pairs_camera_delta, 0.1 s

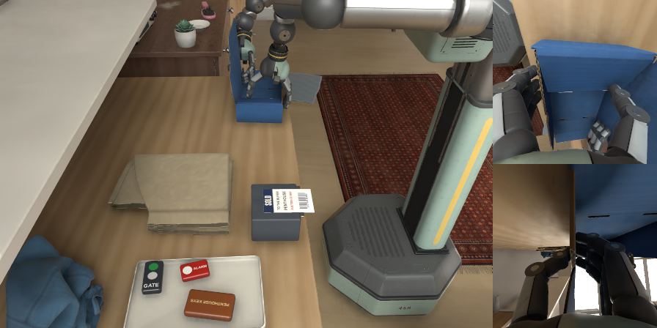R -18 -316 1434, -4 96 -26, 100 3 -3, 0, tips 0 -8 142, 23 8 146, 0 7 145, -23 6 145. L 72 -221 1303, -15 73 67, -99 -16 -4, 107, tips 0 64 145, 23 -61 146, 0 -61 147, -23 -61 147. Base. Camera 721, -1 -77 -64

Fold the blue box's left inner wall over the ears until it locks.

R: position x=+2 y=+6 z=+3 rotation rx=+0.4 ry=+0.1 rz=-0.5 thumb thumb_x=+0 thumb_y=+19 thumb_z=-11 index index_x=+0 index_y=-14 index_z=-6 middle middle_x=+0 middle_y=-8 middle_z=-4 ring ring_x=+0 ring_y=-7 ring_z=-3 | L: position x=+0 y=+3 z=+0 rotation rx=-0.2 ry=+0.4 rz=-0.6 grip=-1 thumb thumb_x=+0 thumb_y=+0 thumb_z=+0 index index_x=+0 index_y=+0 index_z=+0 middle middle_x=+0 middle_y=+1 middle_z=+0 ring ring_x=+0 ring_y=+0 ring_z=+0 | base forward=+0 left=+0 turn_left=+0.0
